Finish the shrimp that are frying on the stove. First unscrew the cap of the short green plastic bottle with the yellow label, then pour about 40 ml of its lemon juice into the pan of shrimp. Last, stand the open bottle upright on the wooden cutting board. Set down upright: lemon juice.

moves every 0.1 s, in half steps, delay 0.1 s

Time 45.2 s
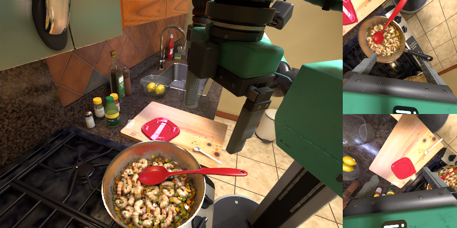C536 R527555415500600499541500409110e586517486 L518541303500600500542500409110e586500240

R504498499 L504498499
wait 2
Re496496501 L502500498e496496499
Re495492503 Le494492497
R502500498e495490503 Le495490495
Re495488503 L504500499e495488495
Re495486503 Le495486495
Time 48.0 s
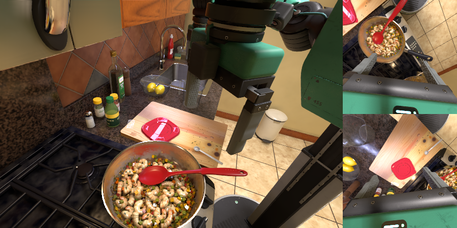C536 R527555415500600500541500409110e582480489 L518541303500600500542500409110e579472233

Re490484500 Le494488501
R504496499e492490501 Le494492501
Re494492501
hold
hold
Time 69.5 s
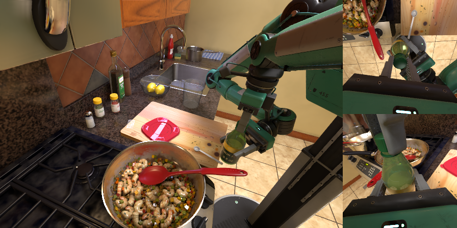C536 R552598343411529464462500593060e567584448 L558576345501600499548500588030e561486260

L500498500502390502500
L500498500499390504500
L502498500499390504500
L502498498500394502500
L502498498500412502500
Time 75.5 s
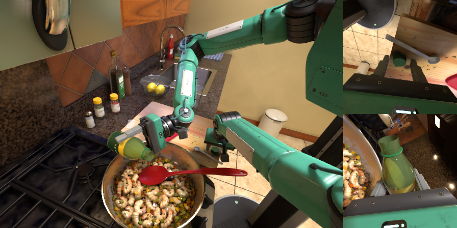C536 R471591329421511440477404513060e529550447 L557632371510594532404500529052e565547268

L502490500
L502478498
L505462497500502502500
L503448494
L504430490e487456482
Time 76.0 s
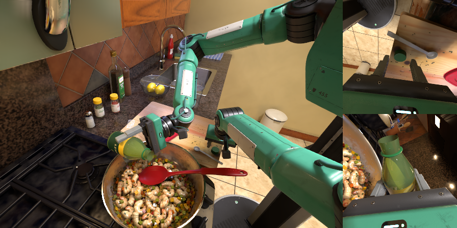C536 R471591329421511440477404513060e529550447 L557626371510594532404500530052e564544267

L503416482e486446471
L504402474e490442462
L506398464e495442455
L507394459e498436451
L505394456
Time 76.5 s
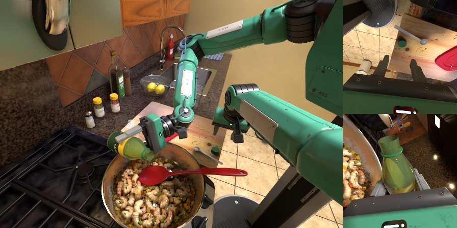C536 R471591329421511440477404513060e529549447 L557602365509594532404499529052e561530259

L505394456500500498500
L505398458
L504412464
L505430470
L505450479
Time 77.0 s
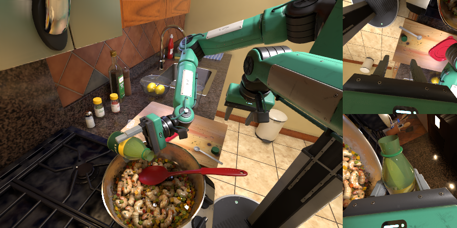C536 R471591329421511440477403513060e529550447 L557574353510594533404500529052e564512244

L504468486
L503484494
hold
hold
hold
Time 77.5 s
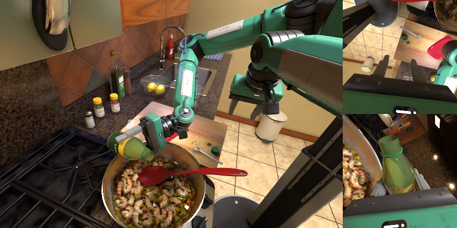C536 R471591329421511440477404513060e529550447 L557570352510594533404500529052e564510243

hold
hold
hold
hold
hold
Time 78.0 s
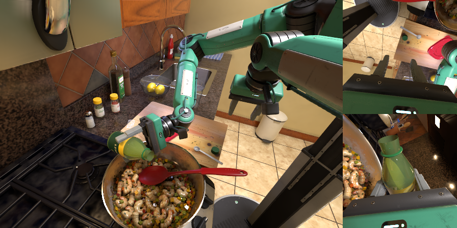C536 R471591329421511440477404512060e529550447 L558570352510594533404500529052e564510243

R504496501503500505500
R504494501505500507500
R502492500507500509500
R502490502510502512500
R502490502510502512500
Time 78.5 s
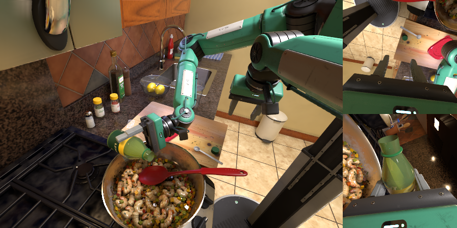C536 R471590330420509440482402508060e529549447 L558570352510594533404500529052e564510243

R504492501506500511500
R504492499505500509500
R504494499503500505500
R502492498503500505500
hold
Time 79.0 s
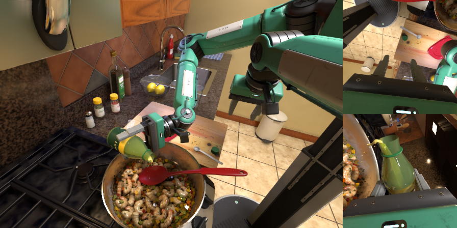C536 R471589330419507441489401503060e529549447 L557570352510594533404500529052e564510243

R504492499503500505500
R504492499503500505500
R502492498503500505500
R502494498
R504494499502500502500
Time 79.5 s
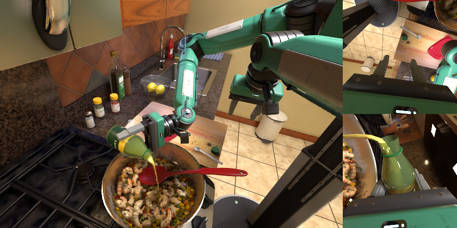C536 R471588330419505441493400500060e528549447 L558570352510594533404500529052e564510243

R504494499502500502500
hold
hold
hold
hold
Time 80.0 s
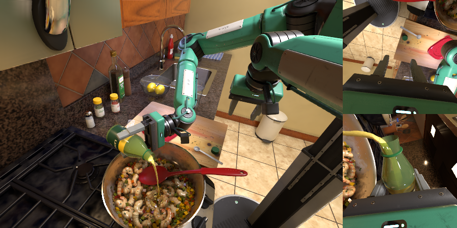C536 R471587330419505441494400500060e528549447 L558570352510594533404500529052e564510243

hold
hold
hold
hold
hold
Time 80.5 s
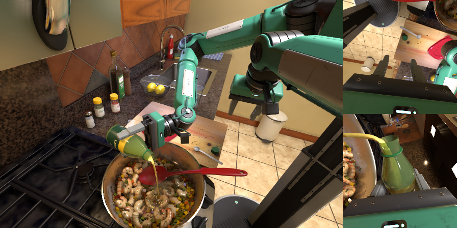C536 R471587330419505441494400500060e528549447 L557570352510594533404500529052e564510243

hold
hold
hold
hold
hold
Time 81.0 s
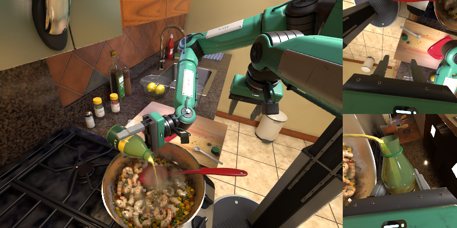C536 R471587330419505441494400500060e528549447 L557570352510594533404500529052e564510243

hold
hold
hold
hold
R504498501498500498500
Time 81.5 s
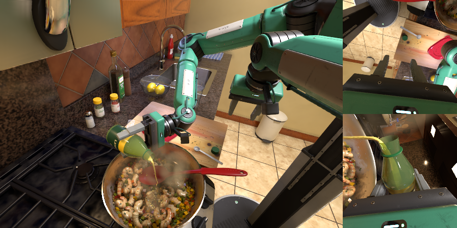C536 R471587330419505441494400500060e528549447 L557570352510594533404500529052e564510243

R504500499495500495500
R504502499492500489500
R504506499488500484500
R504506499483500479500
R504506499480500474500
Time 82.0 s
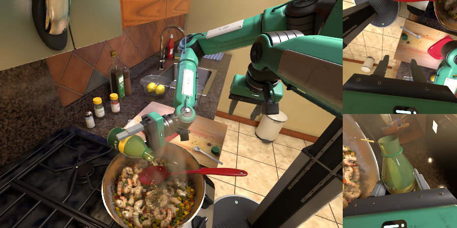C536 R471589330420509441484402507060e529549447 L558570352510594533404500529052e564510243

R508502499478500472500
R514498504478500470500
R524494516475502470500
R534488530473502469500
R547484546471504469500 L504498499
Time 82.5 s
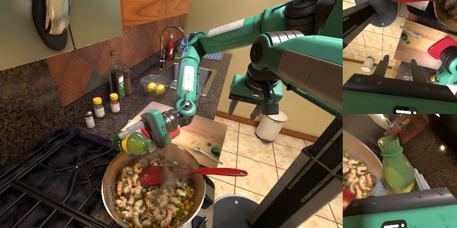C536 R475590332423517439458414528060e531548451 L557570352510594533404500529052e564510243

R555482562471506469500
R562482571468506471500
R565482573468506471500
R567486574470508471500
R567490574470508471500
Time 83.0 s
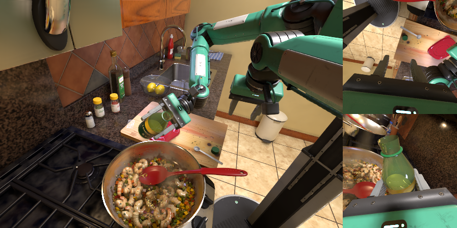C536 R490586350425522437439441552060e543540468 L558570352510594533404500529052e564510243

R568500570472508473500
R568512566476508476500
R571530560479508478500
R572542556481508479500
R572550554483510481500
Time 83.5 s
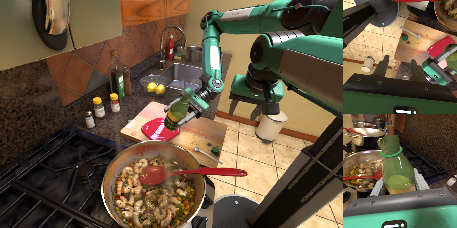C536 R508590368426525437432471568060e555528481 L558570352510594533404500529052e564510242

R575554553483510481500
R573556550484510483500
R569556550486508484500
R560556542488506486500e504512499
R548556532490506488500
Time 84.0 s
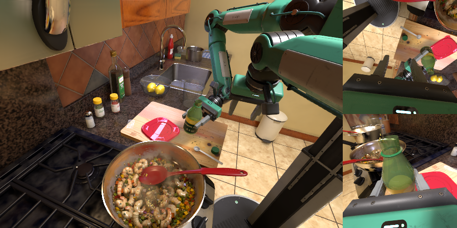C536 R527605383426528439435493576060e560527484 L558570352510594533404500529052e564510242

R531554519493504493500
R520550511497502495500
R511538506
R506526501
R502516498
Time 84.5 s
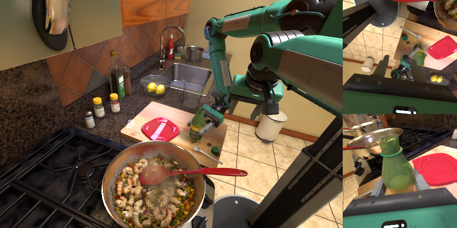C536 R533618387426529440437500578060e560534482 L557570352510594533404500529052e564510242

R502508498
hold
R504504501
hold
hold
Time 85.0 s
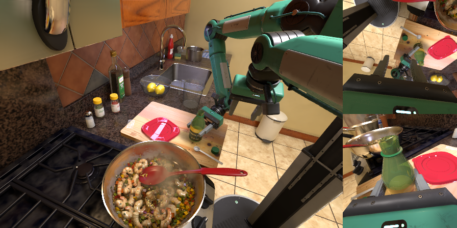C536 R533620387425528440437499578060e560536482 L558570352510594533404500529052e564510242

hold
hold
hold
hold
hold
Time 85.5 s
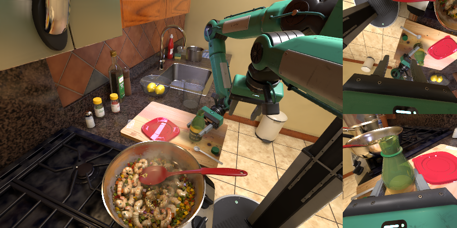C536 R533620387426528440437500578060e560536482 L558570352510594533404500529052e564510242

hold
hold
hold
hold
hold
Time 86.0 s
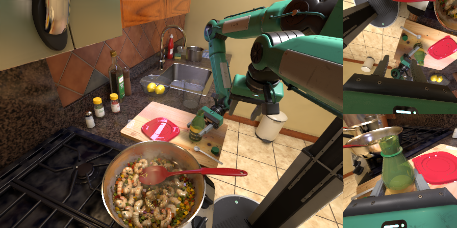C536 R533620387426529440437500578060e560536482 L558570352510594533404500529052e564510242

hold
hold
hold
hold
hold
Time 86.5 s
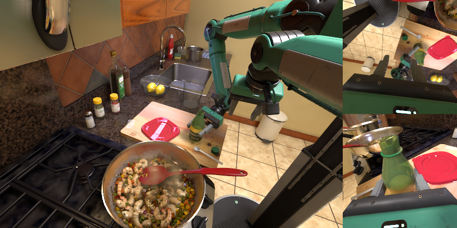C536 R533620387426529440437500578060e560536482 L558570352510594533404500529052e564510242

hold
hold
hold
hold
hold
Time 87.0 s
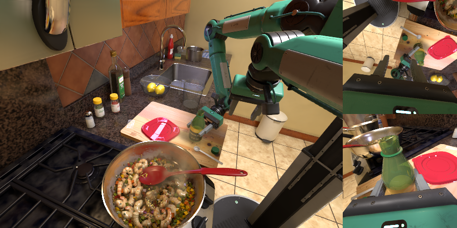C536 R533620387426528440437500578060e560536482 L558570352510594533404500529052e564510242

hold
hold
hold
hold
hold
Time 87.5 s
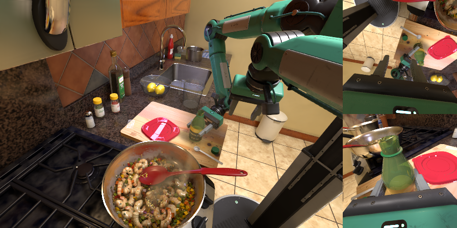C536 R533620387426528440437500578060e560536482 L558570352510594533404500529052e564510242

hold
hold
hold
hold
R502504500500500498532
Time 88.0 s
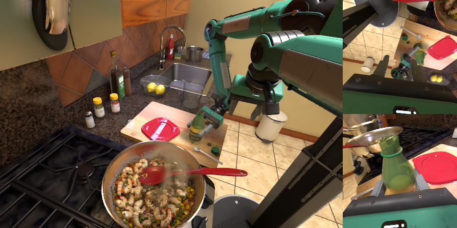C536 R533620387426528440437500578060e560536482 L558570352510594533404500529052e564510242

hold
hold
hold
hold
R510494504
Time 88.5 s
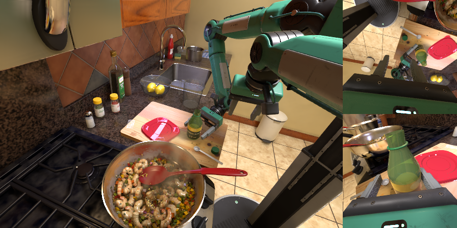C536 R532620387426529440437500578092e560536482 L557570352510594532404500529052e564510242

R515490508
R525484518
R536478528
R549470536
R558466542
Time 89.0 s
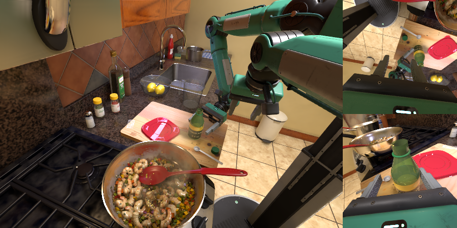C536 R538617392426529440437500578092e561532483 L557570352510594533404500529052e564510242

R554468539
R545472534
R534478526
R524486516
R513492508
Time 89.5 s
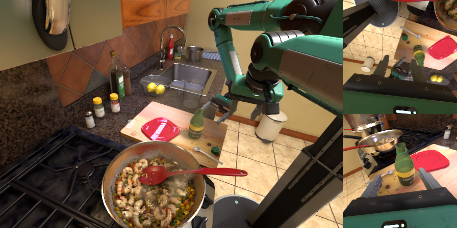C536 R551609402426529440437500577092e564522487 L558570352510594533404500529052e564510242

hold
hold
hold
hold
hold
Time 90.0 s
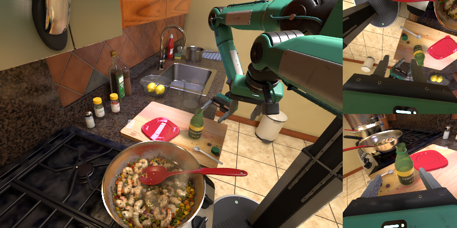C536 R551609402426529439437500577092e564522487 L558570352510594533404500529052e564510242

hold
hold
hold
hold
hold
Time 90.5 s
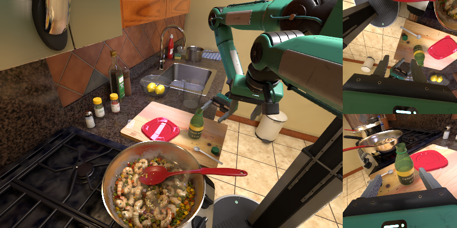C536 R551609402426529439437500577092e564522487 L558570352510594532404500529052e564510242

hold
hold
hold
hold
hold
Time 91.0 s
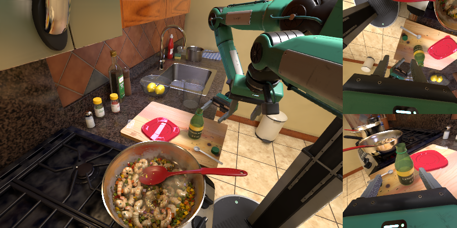C536 R551609402426529439437500577092e564522487 L558570352510594532404500529052e564510242

hold
hold
hold
hold
hold
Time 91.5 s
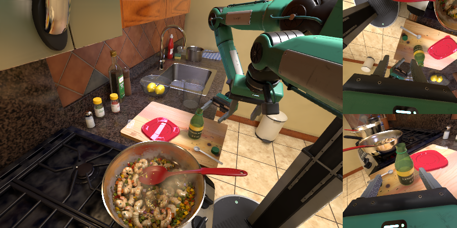C536 R551609402426529439437500577092e564522487 L558570352510594532404500529052e564510242

done
